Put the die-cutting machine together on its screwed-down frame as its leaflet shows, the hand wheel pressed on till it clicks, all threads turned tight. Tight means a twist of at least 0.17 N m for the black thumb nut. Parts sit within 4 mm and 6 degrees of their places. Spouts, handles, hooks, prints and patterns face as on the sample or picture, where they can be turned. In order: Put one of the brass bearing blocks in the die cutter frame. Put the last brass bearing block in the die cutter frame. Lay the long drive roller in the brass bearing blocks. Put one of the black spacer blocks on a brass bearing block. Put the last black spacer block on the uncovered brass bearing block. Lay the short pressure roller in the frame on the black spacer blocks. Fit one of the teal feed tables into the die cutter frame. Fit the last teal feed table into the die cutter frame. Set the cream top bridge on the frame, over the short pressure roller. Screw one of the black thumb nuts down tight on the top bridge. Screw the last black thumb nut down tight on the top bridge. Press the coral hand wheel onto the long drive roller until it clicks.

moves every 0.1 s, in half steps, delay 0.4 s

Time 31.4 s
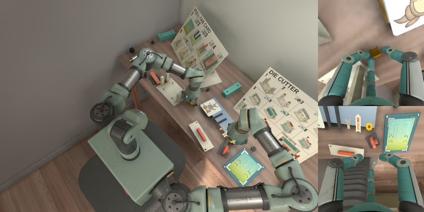C561 R582730331500600500509500400045t500469646i527515647m474515647e600666263 L544772410500600500554500416027t500539647i511494647m490494647e478691423

hold
L499500498i499501499m501500499
Li499501499
Li500501499
Li501500500
L497500499500498500500t500501500m499500501
Li501499501
Lt500502500
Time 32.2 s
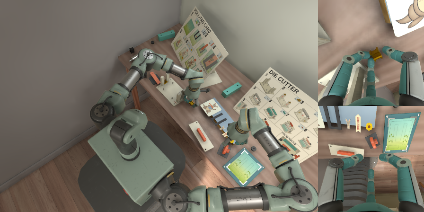C561 R582730331500600500509500400045t500469646i527515647m474515647e600666263 L545773410500600500554500416025t500539647i509495646m490494646e478692423

hold
Li501498501m498499501
Lm497499502
Lt500491500i495501500m503502500
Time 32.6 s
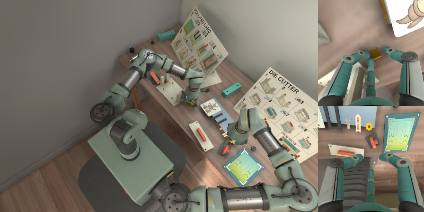C561 R582730331500600500509500400045t500469646i527515647m474515647e600666263 L545773410500600500554500416025t500539647i510495646m491494646e478692423

Lt500486500i491503499m507505499
Li491504499m509506498
Li490506497m510506497
Lt500492499i495503497m511507495
Lt500488497i498502497m506503496
Lt500484496i499501497m503501497
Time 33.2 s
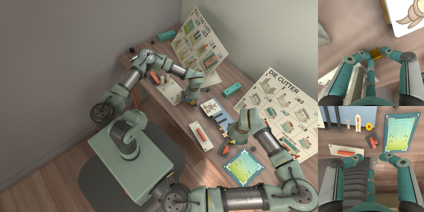C561 R582730331500600500509500400045t500469646i527515647m474515647e600666263 L545773410500600500554500416018t500533647i507495647m492496647e478692423

Lt500482494i499501498m501500497
Lt500481493m500502497
Lt500483492i497505497m500506496
Lt500485492i497509496m502511494
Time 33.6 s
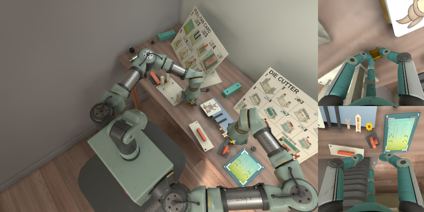C561 R582730331500600500509500400045t500469646i527515647m474515647e600666263 L544773410500600500554500416014t500530648i506496647m494497648e478692423

Lt500488493i496514495m505515494
Lt500490494i496518494m506519493
hold
hold
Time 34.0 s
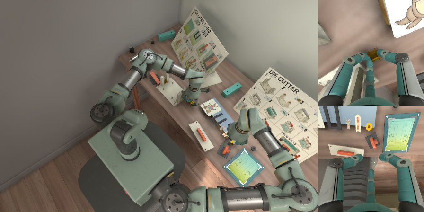C561 R582730331500600500509500400045t500469646i527515647m474515647e600666263 L545773410500600500554500416014t500524647i506492646m492492646e478692423

L499486498t500497501i499500500m503500500
L499468498t500493501i499498500m505498500
L499436498t500489501m506497500
L499408498t500486499m508499499
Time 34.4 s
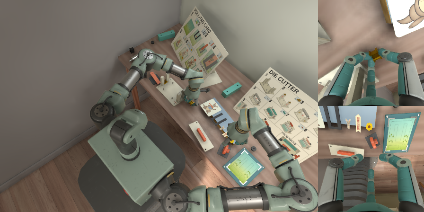C561 R582730331500600500509500400045t500469646i527515647m474515647e600666263 L544773410500600500554500416013t500529646i506497645m493497645e478692423

L496386500500498500500t500486496m508503497
L490376503500496500500t500488493i498504498m507508494
L473372508500494500500
L453376514500492500500
